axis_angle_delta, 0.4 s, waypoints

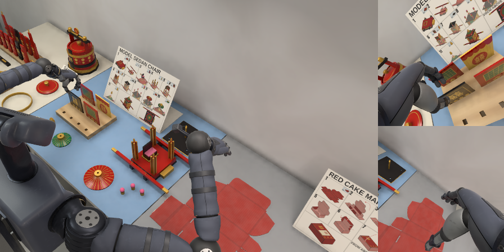R 541 -299 372, 0 0 -100, 100 0 0, 96, tips 15 -12 123, 21 106 124, 4 106 125, -13 107 122, -28 104 102. L 572 569 156, -1 -1 -100, -100 1 1, 29, tips 15 -25 124, 24 -69 125, 6 -69 125, -10 -40 66, -21 -39 60. Camera -124 -687 1353, 55 41 -73, 64 -77 6

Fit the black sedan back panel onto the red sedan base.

right position: 0.0 0.0 0.0; rotation: 0.08 -0.08 -0.99 0.1
left position: -0.1 0.0 -1.3; rotation: 0.17 -0.06 -0.98 0.5; gripper: 1.8; thumb: 0.0 -0.6 0.0; index: 0.0 0.5 0.0; middle: 0.0 0.5 0.0; ring: 0.0 0.0 0.0; little: 0.1 0.0 0.0
